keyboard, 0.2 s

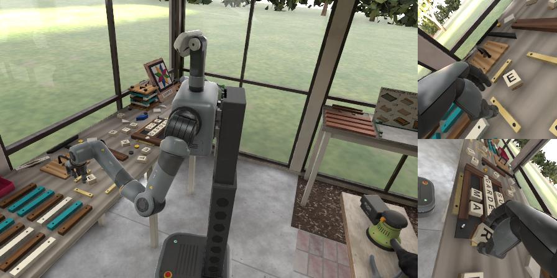R -148 820 1718, 0 100 1, -75 1 -66, 35, tips 17 20 123, 26 72 125, 6 71 125, -13 42 56. L -532 809 949, 0 100 0, 76 0 -65, 45, tips 17 -16 124, 26 -77 125, 6 -78 125, -13 -40 67. Base. Camera 1744, 4 51 86, 100 -8 0

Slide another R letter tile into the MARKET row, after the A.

R> a2 f2 s9 q8 x15
